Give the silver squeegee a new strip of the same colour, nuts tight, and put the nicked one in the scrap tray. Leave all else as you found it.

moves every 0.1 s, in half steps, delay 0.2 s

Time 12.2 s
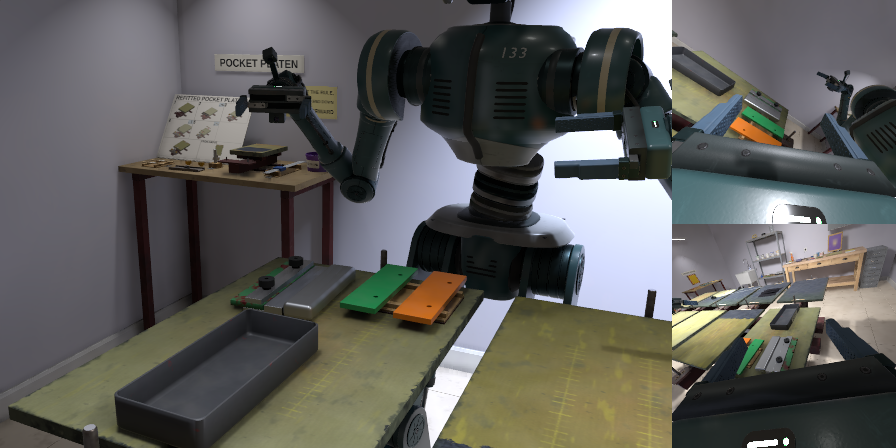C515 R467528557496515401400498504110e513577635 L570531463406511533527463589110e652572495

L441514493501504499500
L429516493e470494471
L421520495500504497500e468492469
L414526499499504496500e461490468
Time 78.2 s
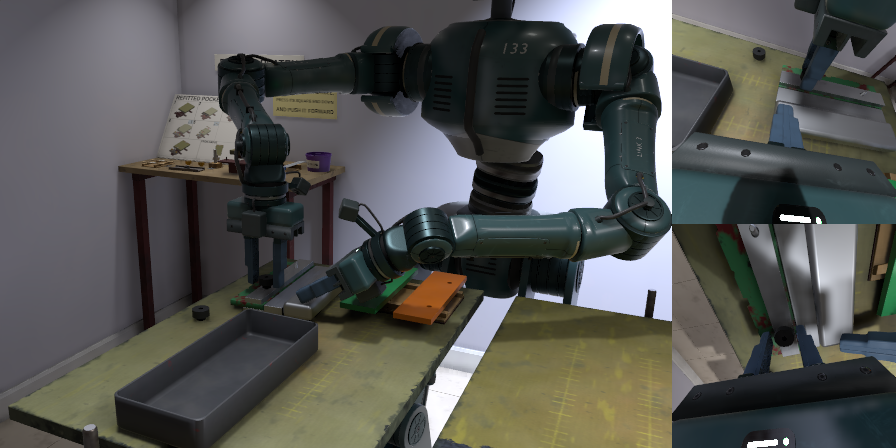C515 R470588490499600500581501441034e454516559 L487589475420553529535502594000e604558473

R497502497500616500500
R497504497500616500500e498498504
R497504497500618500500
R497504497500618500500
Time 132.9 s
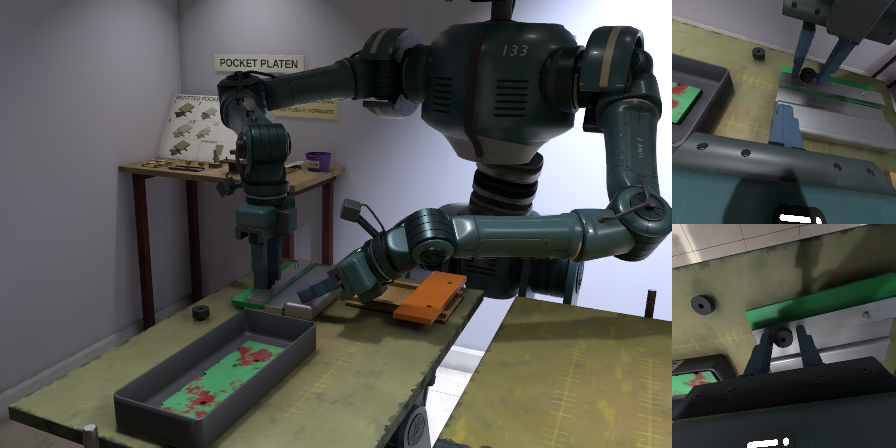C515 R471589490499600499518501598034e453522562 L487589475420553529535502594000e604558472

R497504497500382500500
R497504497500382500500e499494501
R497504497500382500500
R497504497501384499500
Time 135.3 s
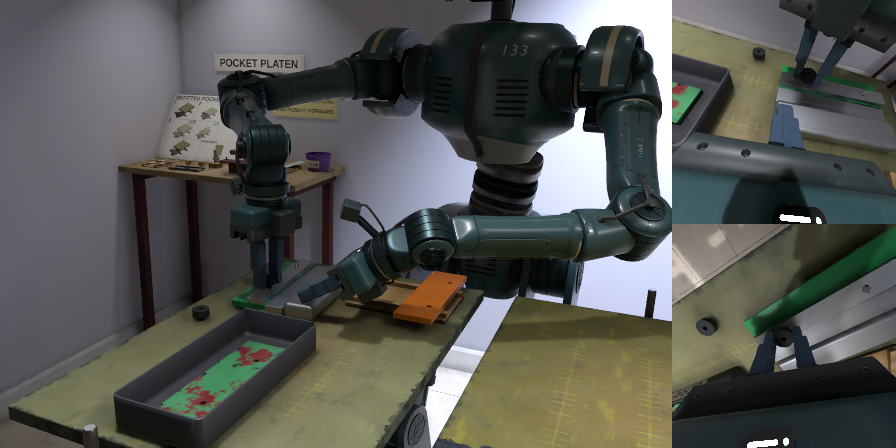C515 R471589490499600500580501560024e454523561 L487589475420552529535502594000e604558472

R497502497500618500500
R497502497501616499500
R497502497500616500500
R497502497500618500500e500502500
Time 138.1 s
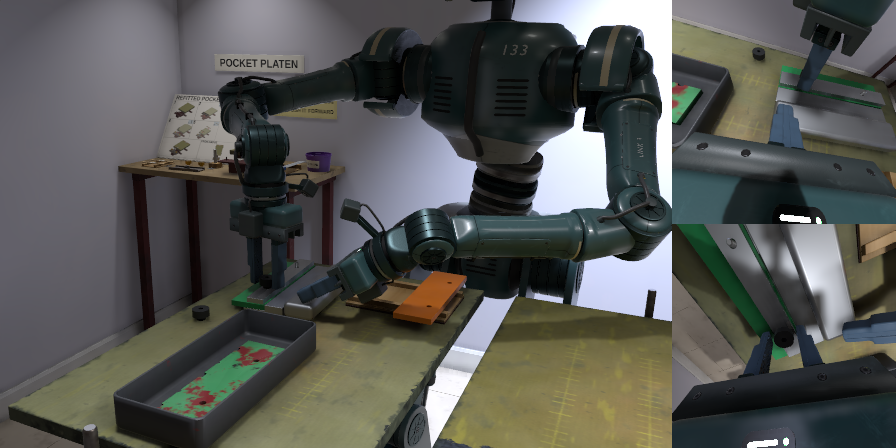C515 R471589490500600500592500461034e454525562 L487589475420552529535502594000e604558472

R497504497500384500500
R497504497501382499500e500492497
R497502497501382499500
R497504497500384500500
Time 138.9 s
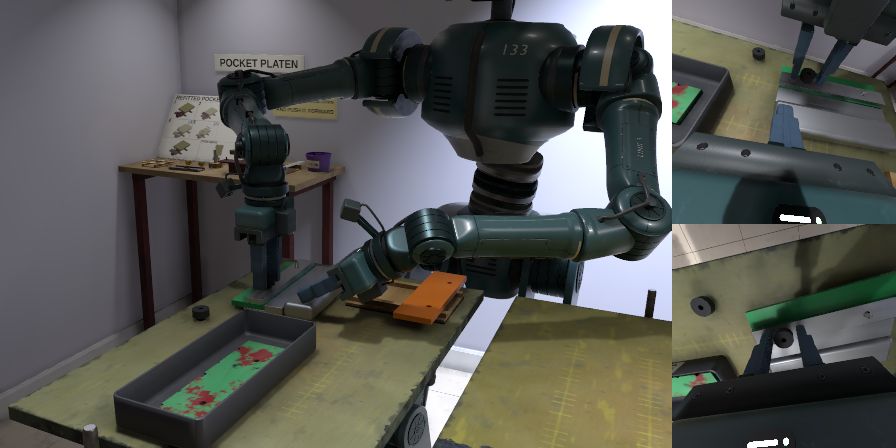C515 R471589490500600500518501598034e453522561 L487589475420552529535502594000e604558472

R497502497500384500500e499492501
R497502497501382499500
R497504497501382499500
R499506499500384500500
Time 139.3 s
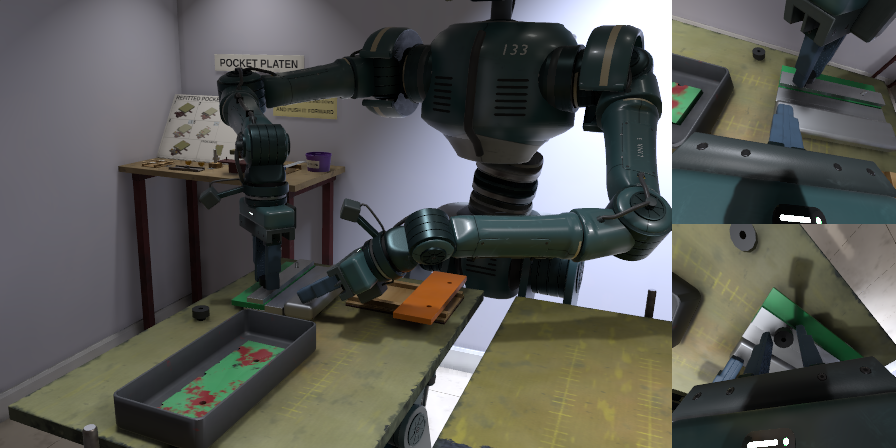C515 R471588490500600499434500575034e453521561 L487589475420553529535502594000e604558472

R497504497500382500500e499492501
R497504497500390500500
R499502496500432500500
R497504497
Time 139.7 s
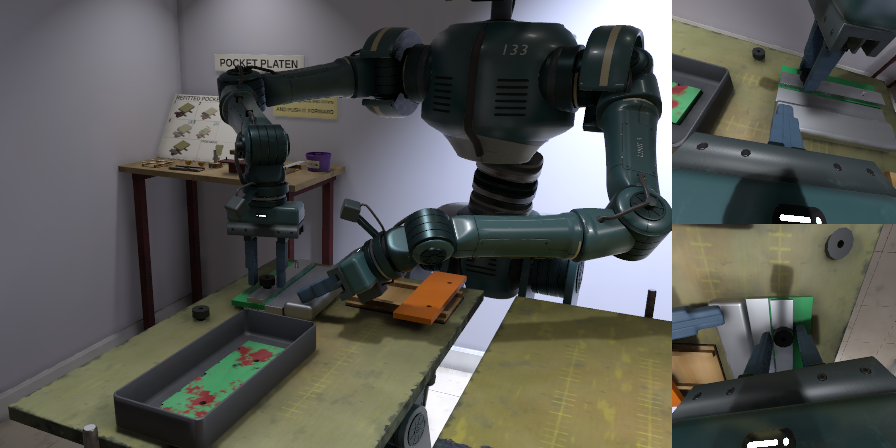C515 R471589490500600499400500498034e453520561 L487589475420552529535502594000e604558472

hold
R497504497501500499500
hold
hold
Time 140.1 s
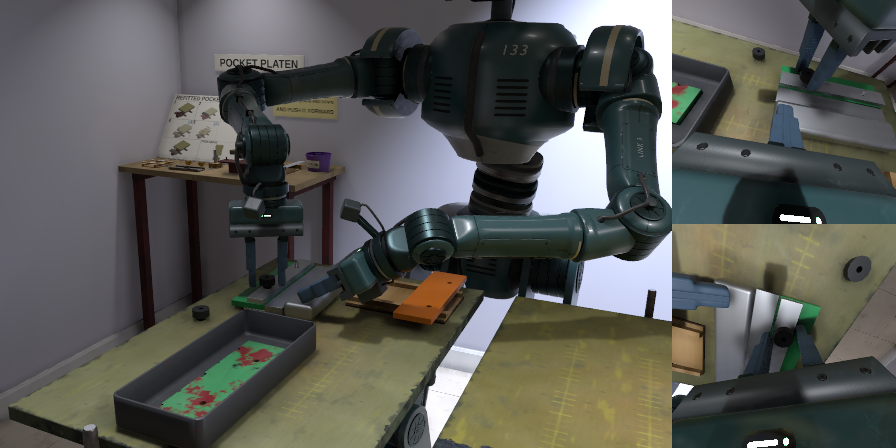C515 R471589490500600500401500488034e453520561 L487589475420553529535502594000e604558472

R497504497500550500466
R497504497500600500500e500500500
R497502497500616500500
R497502497500618500500
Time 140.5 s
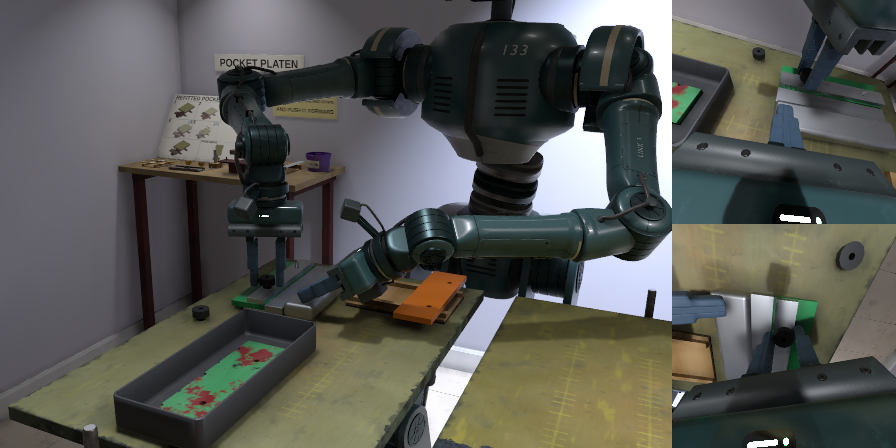C515 R471589490500600499403500525024e453521561 L487589475420553529535502594000e604558472

R497502497500618500500
R497502497500618500500e500500500
R497502497500616500500
R497502497500618500500
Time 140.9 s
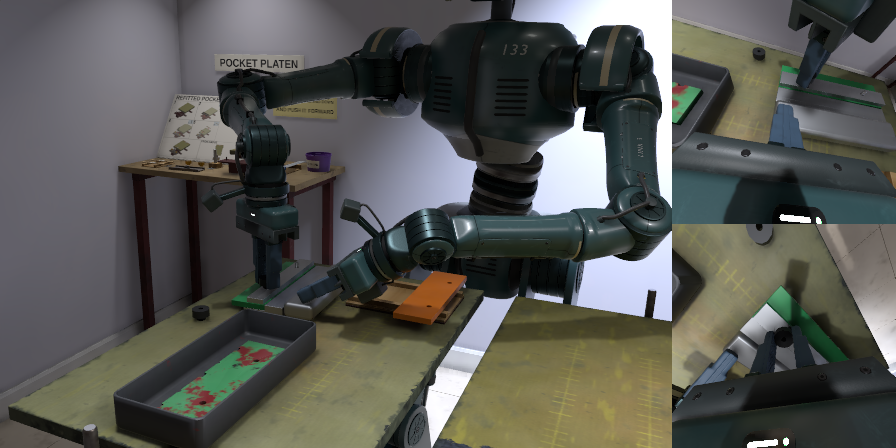C515 R471589490500600499459500591023e453522561 L487589475420553529535502594000e604558472

R497502497500618500500e500502500
R496502498500618500500
R496502498500618500500
R496502498500616500500
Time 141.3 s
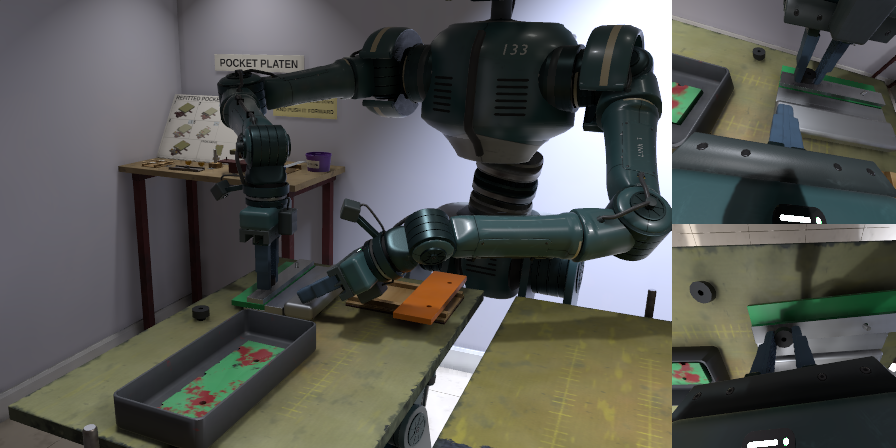C515 R471589490499600500546500589023e454523561 L487589475420552529535502594000e604558472

R496502498500616500500e500502500
R496502498500618500500
R496502498500618500500
R496502498500618500500e500504500
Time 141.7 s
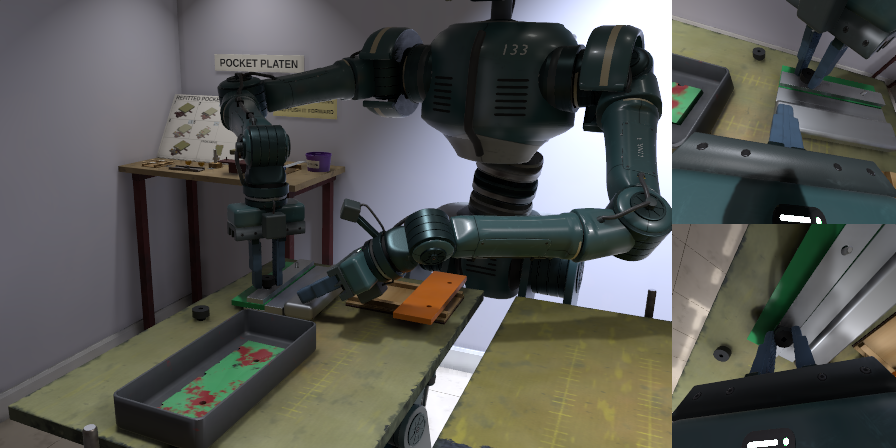C515 R471589490500600500598500520023e454524561 L487589475420552529535502594000e604558472

R499502499500618500500
R499502499500618500500
R499502499500616500500e500504503
R499502499500616500500
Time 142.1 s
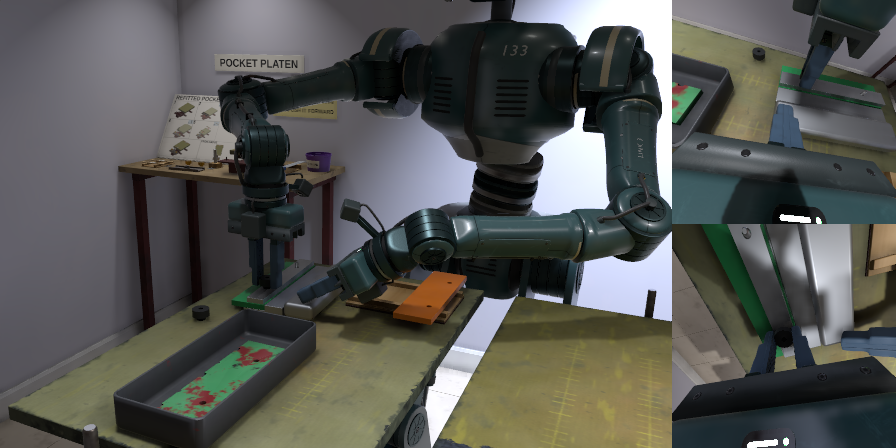C515 R471589490500600500576500435023e454526562 L487589475420552529535502594000e604558472

R499502499500618500500
R499502499500618500500e500506503
R499502499500618500500
R499502496500618500500
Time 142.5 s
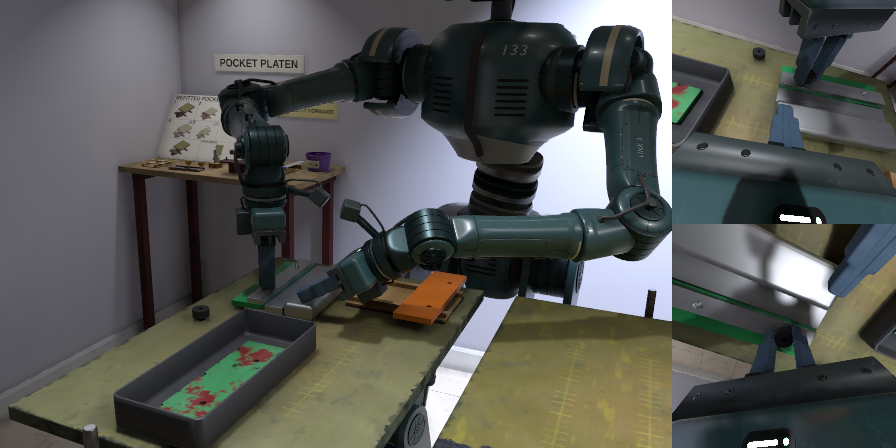C515 R471589490500600500498500400023e454527562 L487589475420553529535502594000e604558472

R499502496500616500500e501506501
R499502496500608500500
R499502496500568500500
R499502496500524500500
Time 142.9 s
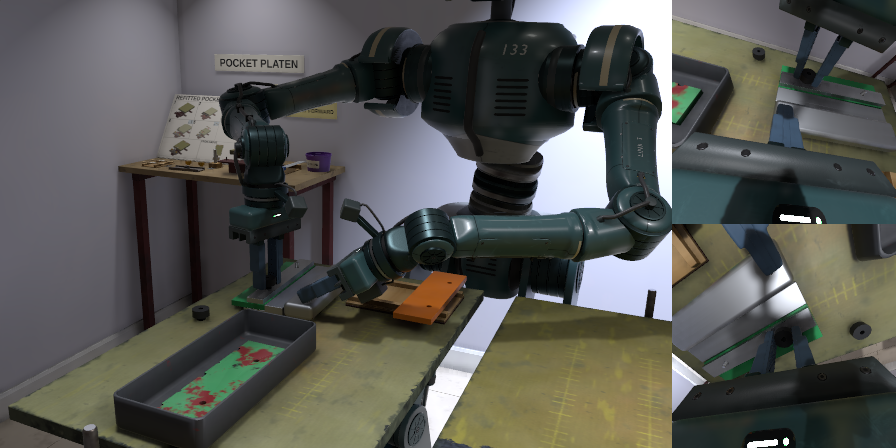C515 R471589490500600500422500437023e454529562 L487589475420553529535502594000e604558472

hold
hold
R499502496500450500511
R499502496500400500500e497486497
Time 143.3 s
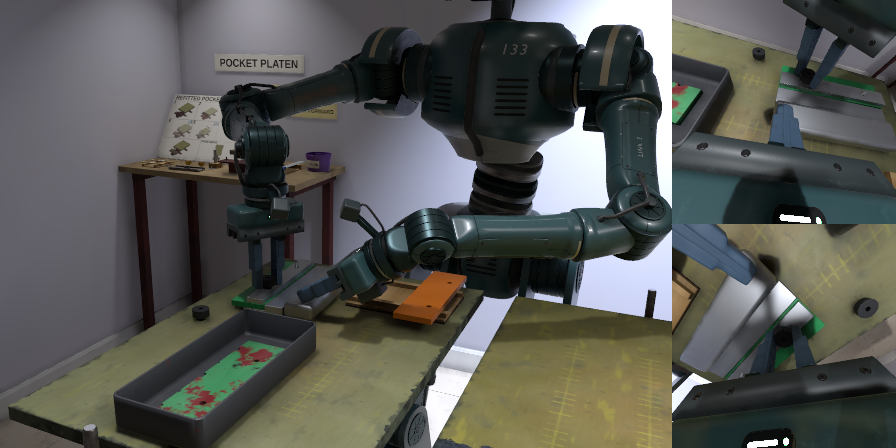C515 R471589490500600500416500446023e454529562 L487589475420553529535502594000e604558472

R497502497500384500500
R497504500501382499500
R497504500501382499500
R496504498500384500500
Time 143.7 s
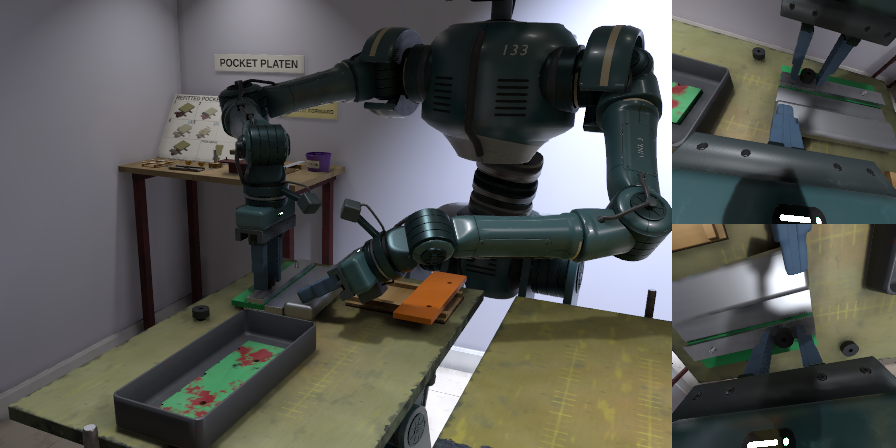C515 R471589490500600500483500402034e454527562 L487589475420553529535502594000e604558472

R496504498500384500500e497486500
R497504497501384499500
R497504497501382499500
R497504497500382500500
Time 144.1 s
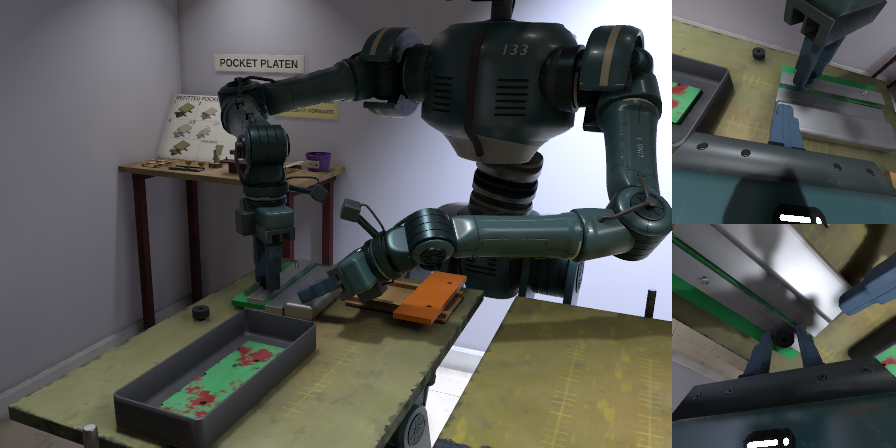C515 R471589490500600500566500425034e454525562 L487589475420553529535502594000e604558472

R496504498500382500500
R497504497500382500500e499488499
R497504497500384500500
R497502497500384500500
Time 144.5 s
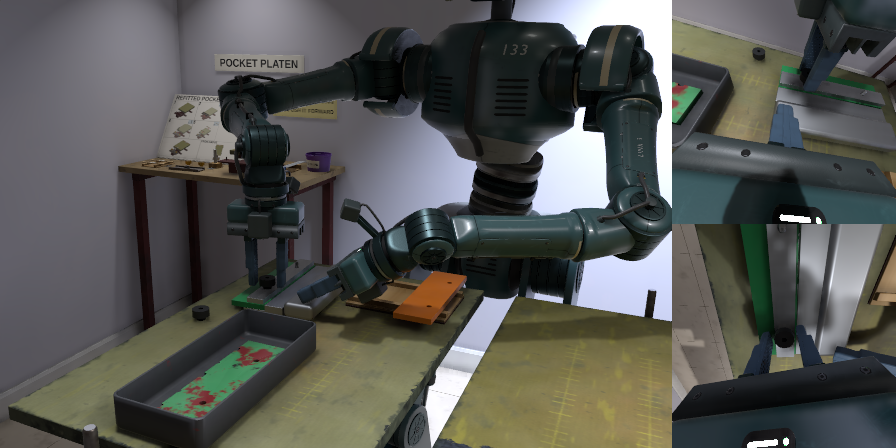C515 R471589490500600500600500505034e454524562 L487589475420553529535502594000e604558472

R497504497501382499500
R497504497500382500500e499492499
R497504497500384500500
R497502497500384500500
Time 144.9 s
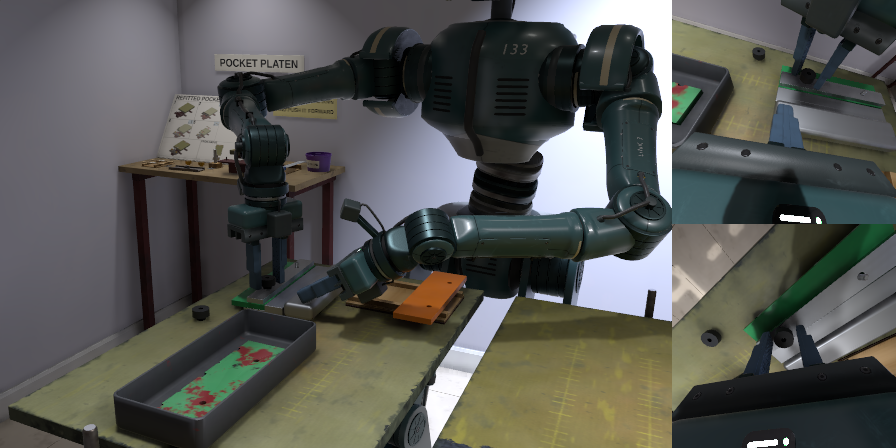C515 R471589490500600500559501581034e453523562 L487589475420552529535502594000e604558472

R497504497500382500500
R497504497500382500500e499488499
R497504497500384500500
R497502497500382500500
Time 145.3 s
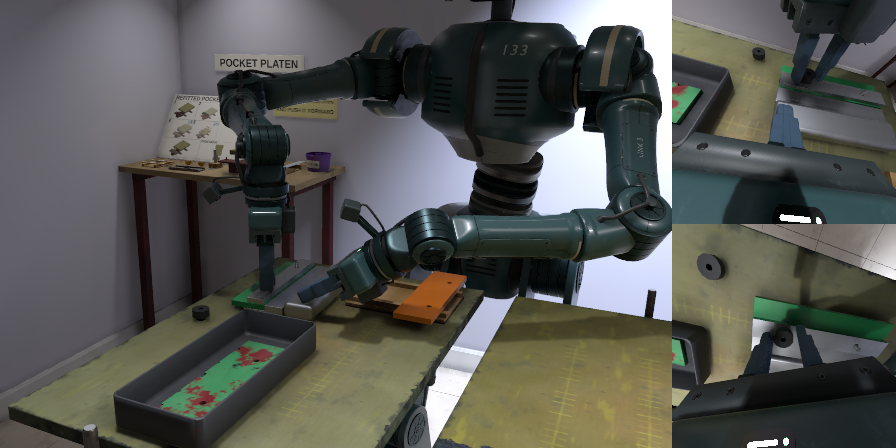C515 R471589490500600499474501596034e453521562 L487589475420552529535502594000e604558472

R497504497501382499500
R497504497501382499500
R497504497500384500500e500492497
R499504499500392500500
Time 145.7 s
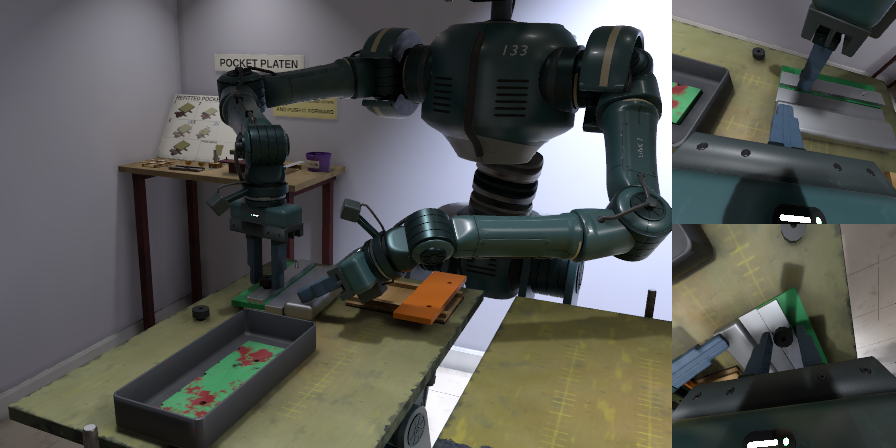C515 R471589490500600500408500539034e453521561 L487589475420553529535502594000e604558472

R497502497500432500500
R497504497
R497504497501496499500
hold
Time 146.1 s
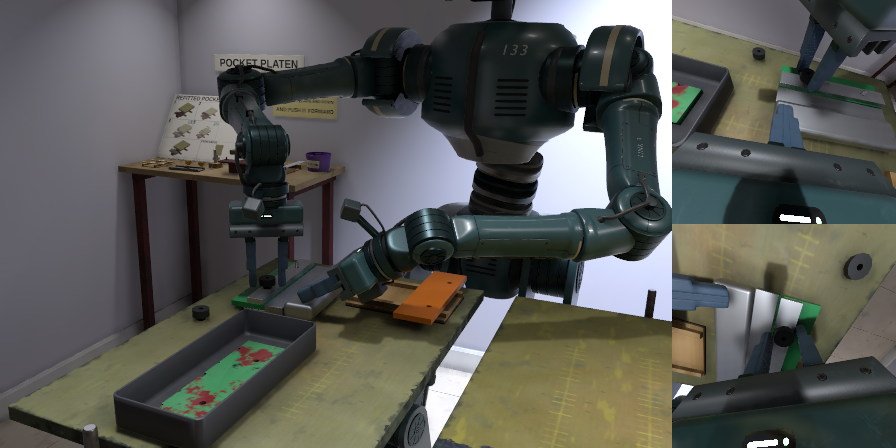C515 R471589490500600499401500488034e453520561 L487589475420553529535502594000e604558472

hold
R497504497500552500466
R497504497500600500500
R497504497500616500500e500500500
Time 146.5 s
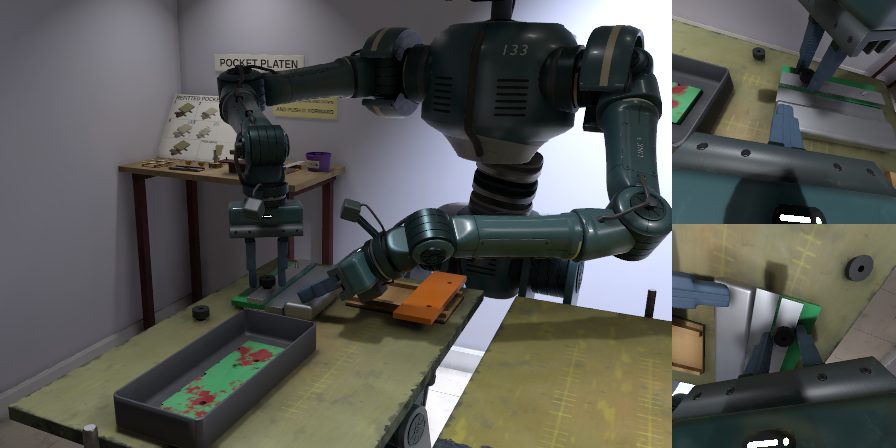C515 R471589490500600500400500503033e453521561 L487589475420553529535502594000e604558472

R497502497500618500500
R496502496500618500500
R496502496500618500500
R494502497500616500500e500500500
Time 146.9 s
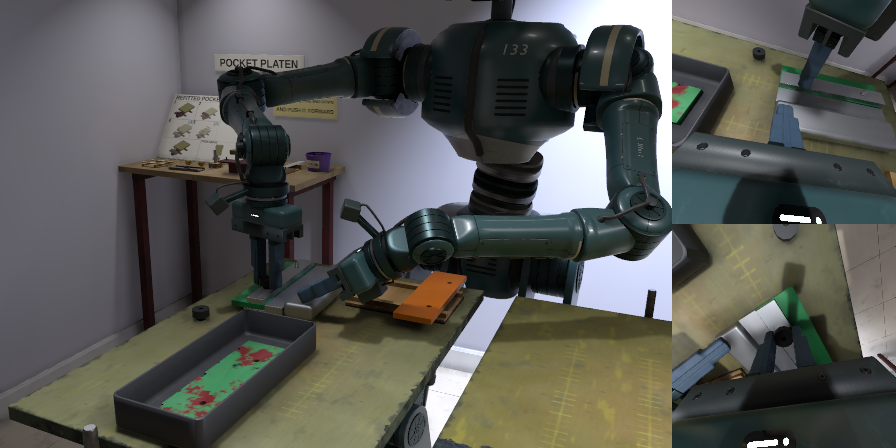C515 R471589490500600499440500580024e453521561 L487589475420553529535502594000e604558472

R494502497500616500500
R496502498500618500500
R496502498500618500500e500504500
R496502498500618500500
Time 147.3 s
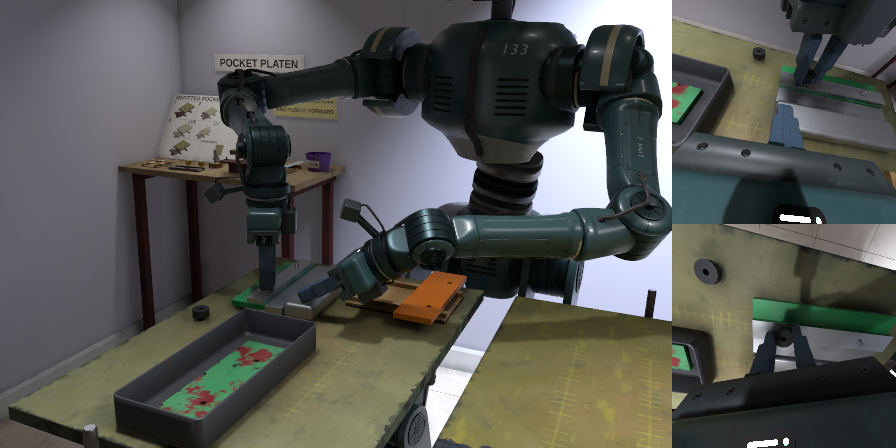C515 R471589490499600499525501597023e453523561 L487589475420553529535502594000e604558472

R496502498501618499500
R496502498501618499500e500500500
R497502500500618500500
R497502500501618499500
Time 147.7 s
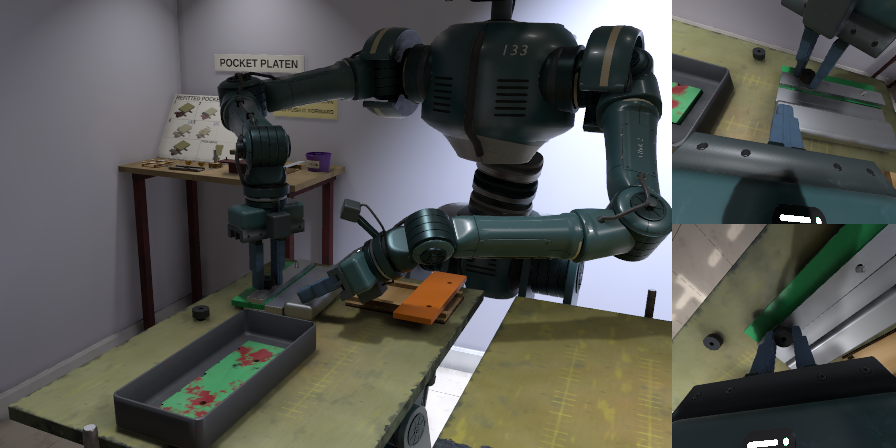C515 R471589490500600500591501541023e454523561 L487589475420552529535502594000e604558472

R497502500501616499500
R497502500501618499500e500504503
R497502500501618499500
R497502500501616499500
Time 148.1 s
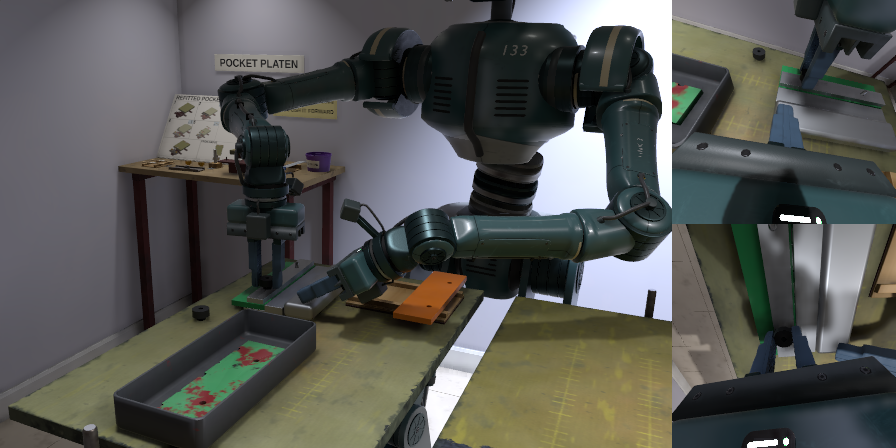C515 R471589490500600500589500454023e454525562 L487589475420553529535502594000e604558472

R499502499501616499500
R499502499501618499500e500504503
R499502499501618499500
R499502499501618499500
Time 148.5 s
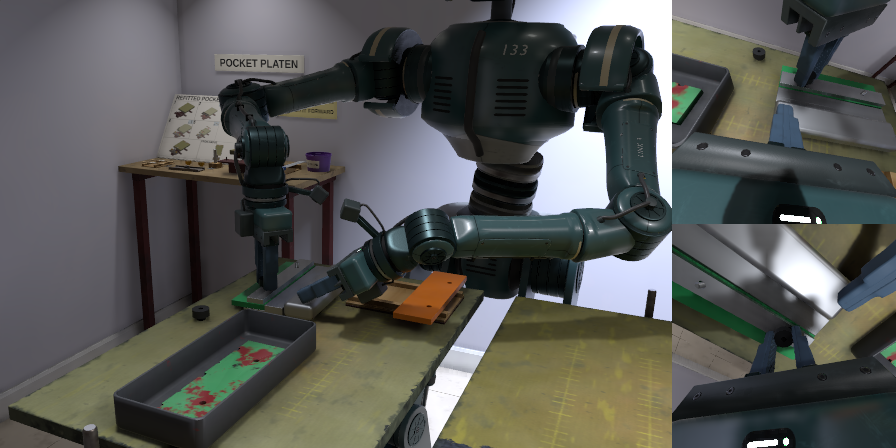C515 R471589490500600500520500402023e454527562 L487589475420553529535502594000e604558472

R499502499501618499500e500504503
R500502497500616500500
R500502497500608500500
R500502497500568500500
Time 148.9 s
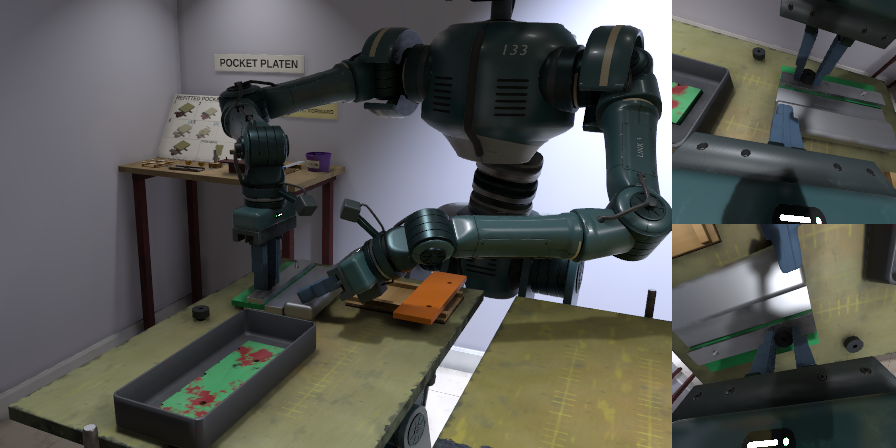C515 R471589490500600500436500423023e454528562 L487589475420553529535502594000e604558472

hold
hold
hold
R499502496501450499511
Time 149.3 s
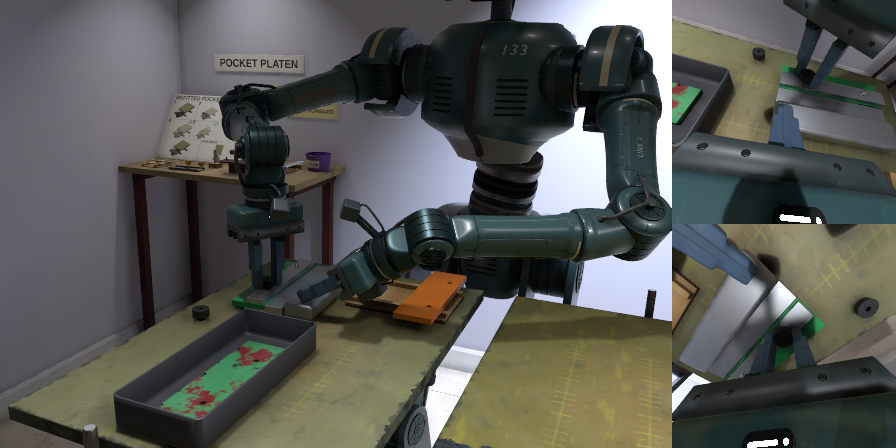C515 R471589490500600500416500446023e454529563 L487589475420553529535502594000e604558472

R497502497501400499500e499488496
R499502499499382499500
R497504500500382500500
R496504498500384500500
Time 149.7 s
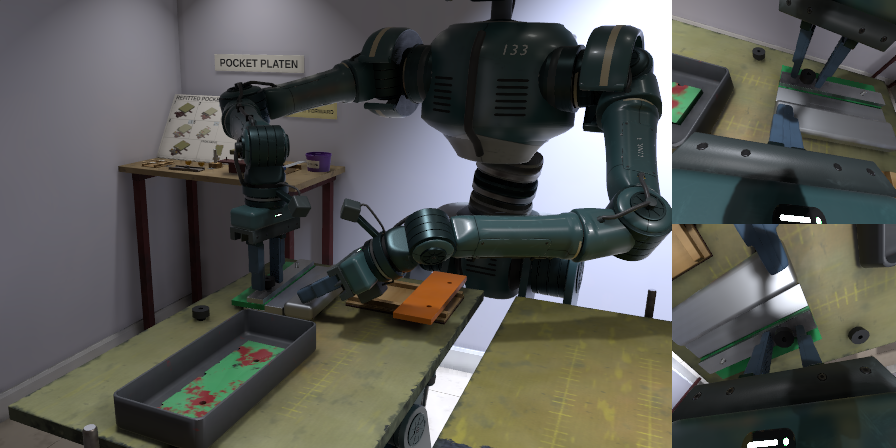C515 R471589490500600500461500408034e454528562 L487589475420553529535502594000e604558472

R497504497501384499500e499488496
R497504497501382499500
R497504497500382500500
R497504497500384500500
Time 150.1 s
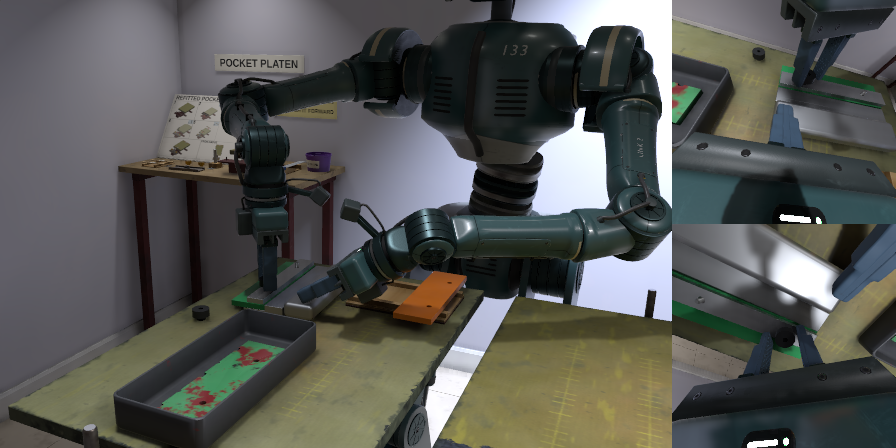C515 R471589490500600500548500412034e454526562 L487589475420552529535502594000e604558472

R496504498500382500500e499488499
R497504497501382499500
R497504497501384499500
R497504497500384500500
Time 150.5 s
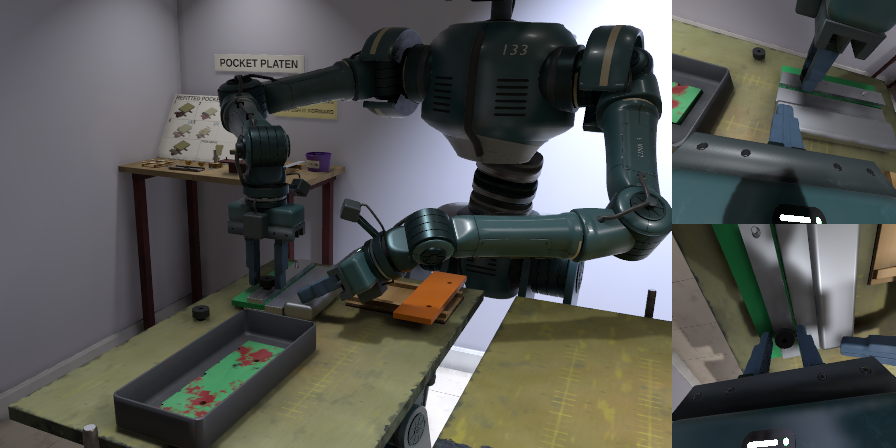C515 R471589490500600500598500482034e454524562 L487589475420553529535502594000e604558472

R497502497500382500500e499490499
R497502497500382500500
R497504497500382500500
R497506497501382499500
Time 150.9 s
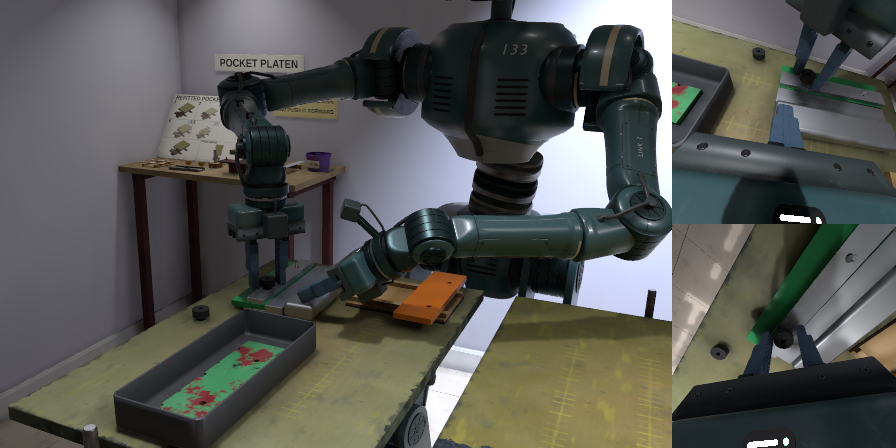C515 R471589490499600500575501566034e453523562 L487589475420553529535502594000e604558472

R497504497501384499500e499492501
R497502497500384500500
R497502497500382500500
R497504497500382500500e499492501
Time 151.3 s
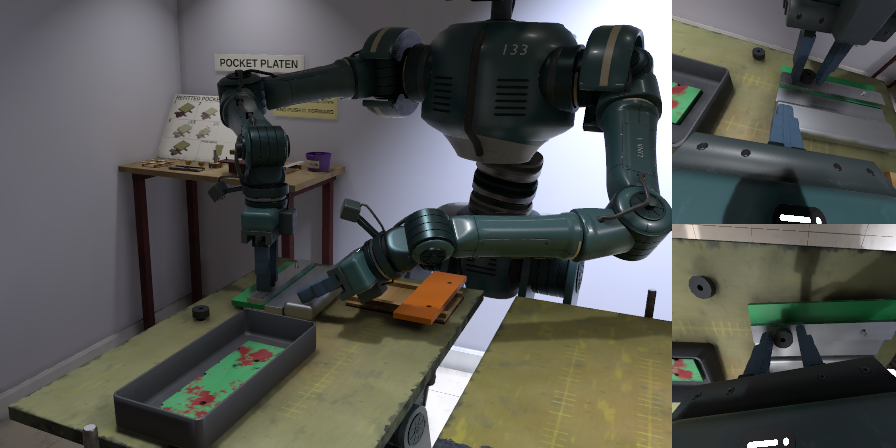C515 R471589490500600500496500600034e453522562 L487589475420552529535502594000e604558472

R497504497500384500500
R497504497501382499500
R497504497501382499500
R497504497500384500500e499492501
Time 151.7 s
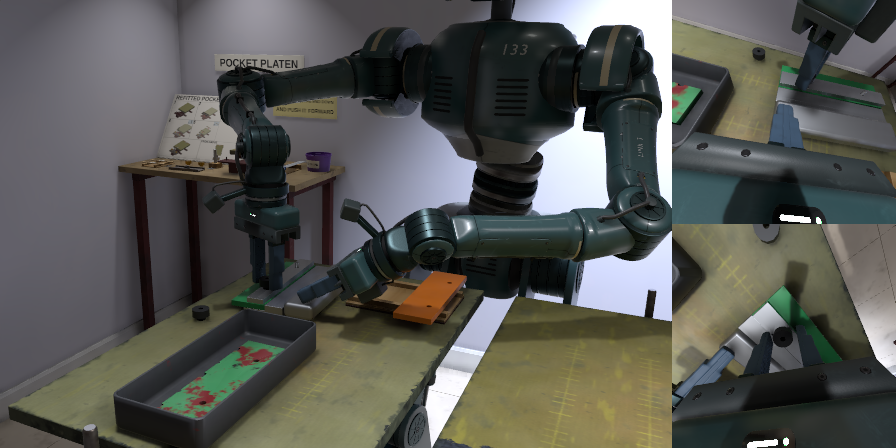C515 R471589490500600500419500559034e453521561 L487589475420553529535502594000e604558472

R497504497500392500500
R497502497500432500500
R499502499501476499500
R497504497
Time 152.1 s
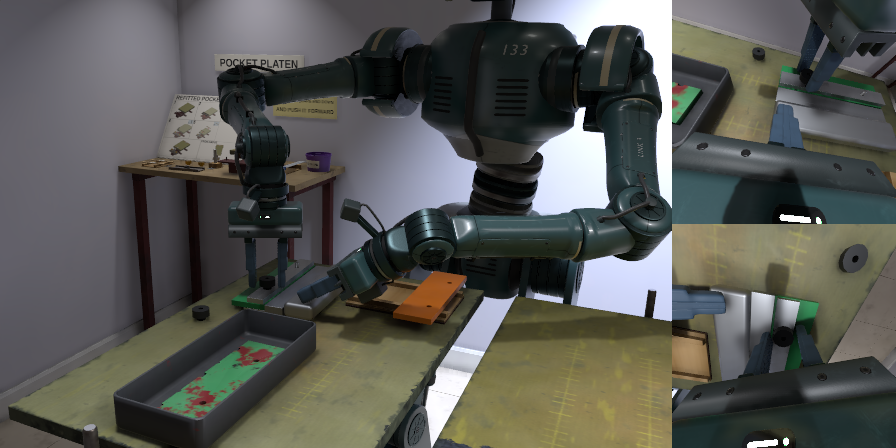C515 R471589490500600499401500489034e453520561 L487589475420553529535502594000e604558472

hold
R497504497500508500466
R497504497500548500500
R497504497500588500500
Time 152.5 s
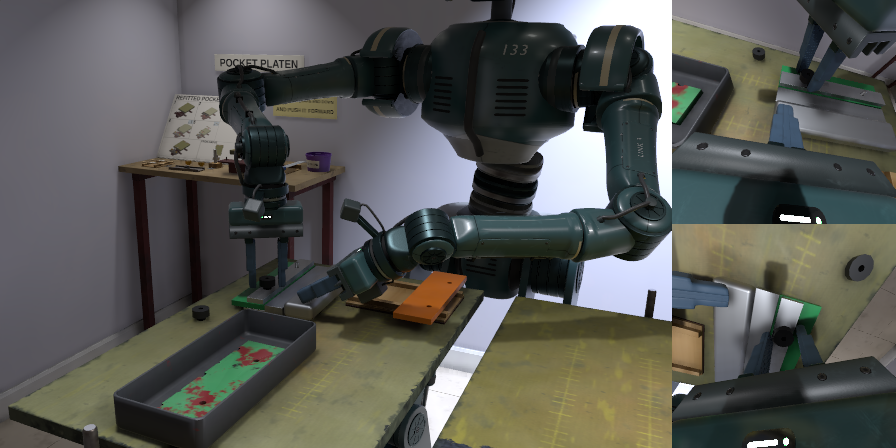C515 R471589490500600500401500490034e453520561 L487589475420553529535502594000e604558472

R497504497500606500500e500500500
R496502496500610500500
R497502494500610500500
R494502494500610500500e500500500
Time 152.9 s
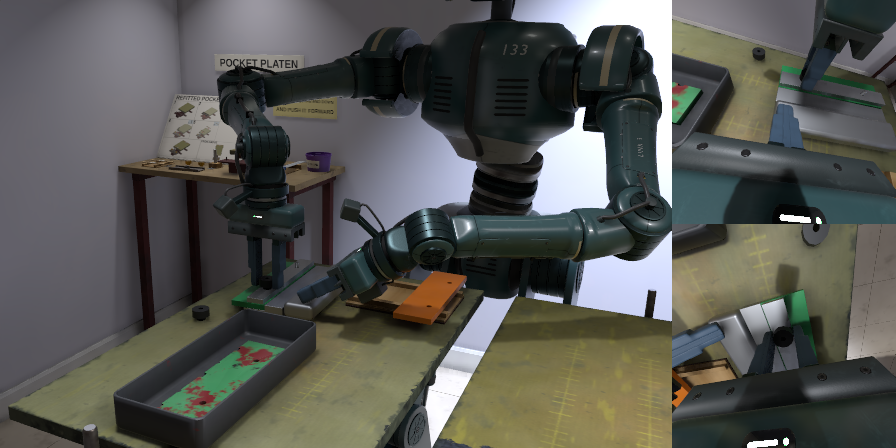C515 R471589490500600500420500560025e453521561 L487589475420553529535502594000e604558472

R493502496500610500500
R493502496500610500500
R493502496500610500500
R493502496500610500500e500502500
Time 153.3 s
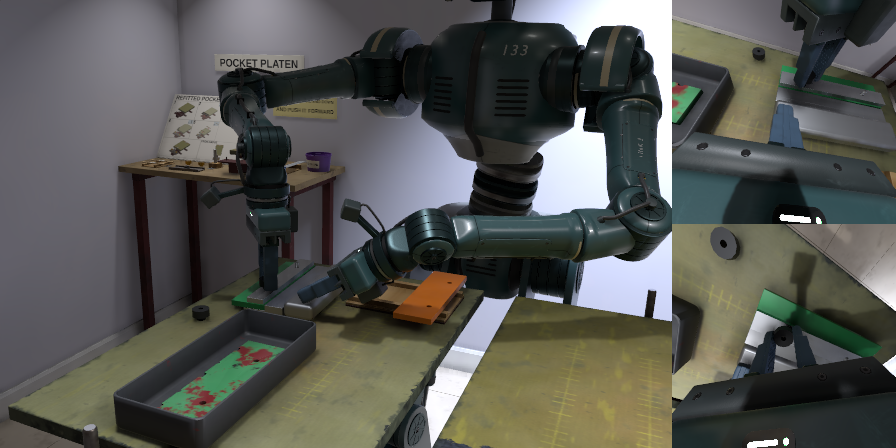C515 R471589490500600500491500600025e453522561 L487589475420552529535502594000e604558472

R493502498500610500500e499496501
R493502498500610500500
R493502498500610500500
R494502500500610500500
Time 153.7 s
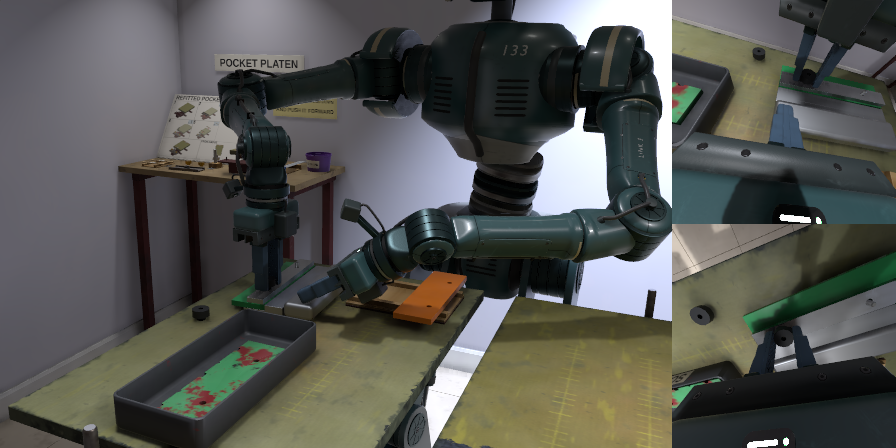C515 R471589490500600500568500573025e454523561 L487589475420552529535502594000e604558472

R494502500500610500500
R494502500501610499500e500502500
R496502501501610499500
R497502500501610499500
